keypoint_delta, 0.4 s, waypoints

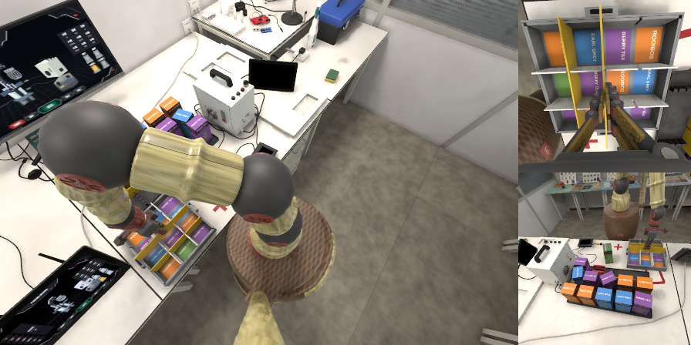R -392 861 168, 2 100 3, -79 0 61, 2. Base. Camera 955, 0 89 45, 100 0 0

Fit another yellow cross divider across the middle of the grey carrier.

R502510502494501500501501495 B500500500
